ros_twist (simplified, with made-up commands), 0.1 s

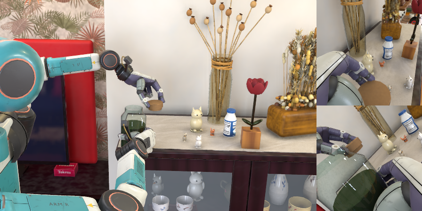R 320 495 61, -49 85 -21, 87 50 1, 80, tips 16 1 123, 21 97 121, 4 94 123, -12 94 120, -28 91 104. L 392 588 144, 38 -44 -81, -76 -65 0, 49, tips 15 -14 123, 24 -78 123, 6 -78 123, -8 -28 65, -17 -31 56. Camera 376 -735 579, 2 95 -32, 100 -2 2

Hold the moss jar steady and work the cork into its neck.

right_twist: {linear: {x: 0.000, y: 0.000, z: 0.000}, angular: {x: 0.00, y: 0.00, z: 0.00}}
right_gripper: {position: 0.065}
right_thumb: {thumb_x: 0.000, thumb_y: 0.000, thumb_z: 0.000}
right_index: {index_x: 0.000, index_y: 0.000, index_z: 0.000}
right_middle: {middle_x: 0.000, middle_y: 0.000, middle_z: 0.000}
right_ring: {ring_x: 0.000, ring_y: 0.000, ring_z: 0.000}
right_little: {little_x: 0.000, little_y: 0.000, little_z: 0.000}
left_twist: {linear: {x: -0.078, y: -0.083, z: 0.174}, angular: {x: 0.00, y: 0.01, z: 0.15}}
left_gripper: {position: 0.034}
left_thumb: {thumb_x: 0.000, thumb_y: 0.000, thumb_z: 0.000}
left_index: {index_x: 0.000, index_y: 0.000, index_z: 0.000}
left_middle: {middle_x: 0.000, middle_y: 0.000, middle_z: 0.000}
left_ring: {ring_x: 0.000, ring_y: 0.000, ring_z: 0.000}
left_little: {little_x: 0.000, little_y: 0.000, little_z: 0.000}
